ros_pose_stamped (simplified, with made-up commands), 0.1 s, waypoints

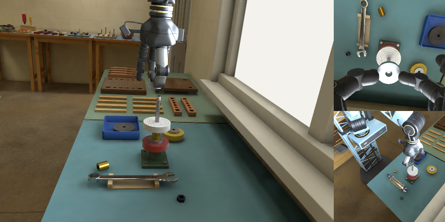R 687 -1 246, -1 0 -100, -11 99 1, 32, tips 0 -30 159, 30 94 176, 0 26 160, -30 101 175. Camera 617 -749 441, 14 93 -34, 99 -12 8
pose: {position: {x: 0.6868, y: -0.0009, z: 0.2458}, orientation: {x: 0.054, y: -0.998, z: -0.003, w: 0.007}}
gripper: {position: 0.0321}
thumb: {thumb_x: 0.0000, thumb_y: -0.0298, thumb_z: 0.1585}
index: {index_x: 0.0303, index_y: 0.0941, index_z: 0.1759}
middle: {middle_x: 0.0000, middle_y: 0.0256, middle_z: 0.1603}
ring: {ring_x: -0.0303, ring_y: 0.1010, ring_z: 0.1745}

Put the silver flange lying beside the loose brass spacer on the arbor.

pose: {position: {x: 0.7010, y: 0.0010, z: 0.2357}, orientation: {x: 0.006, y: -1.000, z: 0.000, w: 0.004}}
gripper: {position: 0.0171}
thumb: {thumb_x: 0.0000, thumb_y: -0.0208, thumb_z: 0.1544}
index: {index_x: 0.0303, index_y: 0.0942, index_z: 0.1759}
middle: {middle_x: 0.0000, middle_y: 0.0119, middle_z: 0.1539}
ring: {ring_x: -0.0303, ring_y: 0.1075, ring_z: 0.1700}
